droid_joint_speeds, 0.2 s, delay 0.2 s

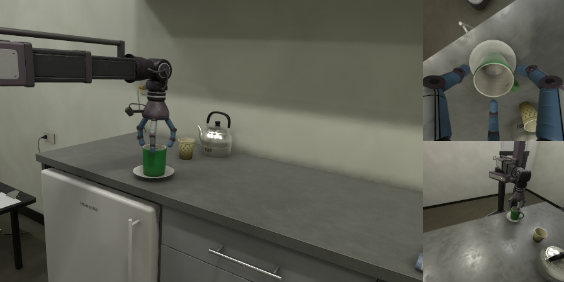R joints -58 118 118 0 -90 -44, 410 573 110, 0 0 -100, -21 98 0, 92, tips 0 -55 147, 47 27 147, -46 27 147. Torso joints 776. Camera 754 -392 387, -15 96 -24, 98 17 7

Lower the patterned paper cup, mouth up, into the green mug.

[0.00, 0.000, 0.000, 0.00, 0.00, 0.00, 0.35, 0.000, 0.000, 0.000, 0.000, 0.000, 0.000, 0.000, 0.000, 0.000, 0.000]
